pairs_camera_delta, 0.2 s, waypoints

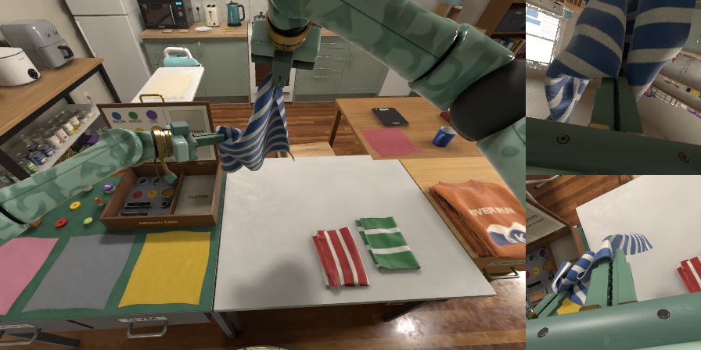R 37 -205 460, -1 18 98, 99 14 -1, 2. L -115 -98 555, 84 -20 51, -53 -53 66, 2. Base. Head 0 46. Camera 1521, 0 -70 -72

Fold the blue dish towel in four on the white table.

R: position x=-2 y=-14 z=-14 rotation rx=-4.0 ry=+0.7 rz=+6.5 grip=-2 | L: position x=+3 y=+7 z=+5 rotation rx=+3.2 ry=+3.4 rz=+0.6 grip=+3 | base forward=+0 left=+0 turn_left=+0.0
